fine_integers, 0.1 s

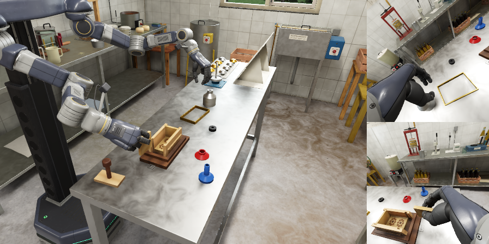R 648 -163 172, 8 69 -72, 99 -12 0, 5, tips 15 35 124, 24 55 126, 7 56 125, -10 43 56, -22 42 51. L 634 386 169, 1 -10 -100, -99 13 -2, 23, tips 15 -28 124, 24 -66 125, 6 -66 125, -10 -40 66, -21 -39 59. Base. Camera 1056 -744 669, -35 78 -53, 91 42 1
64816,-16328,17235,-18904,-16752,-7620,544,1489,3499,12400,2369,5481,12560,663,5605,12482,-1048,4326,5556,-2218,4231,5075,63420,38566,16883,20342,-23131,1161,2287,1491,-2807,12406,2378,-6569,12528,598,-6618,12506,-956,-3994,6585,-2117,-3873,5937,0,0,0

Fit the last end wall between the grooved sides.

64839,-16585,17183,-18897,-16725,-7637,0,1586,4768,12005,2217,4776,12307,606,5031,12195,-1071,4358,5544,-2176,4228,5065,63466,38305,16954,20323,-23145,1165,2330,1488,-2817,12406,2376,-6574,12526,595,-6624,12503,-957,-3994,6596,-2099,-3888,5856,-30,621,15
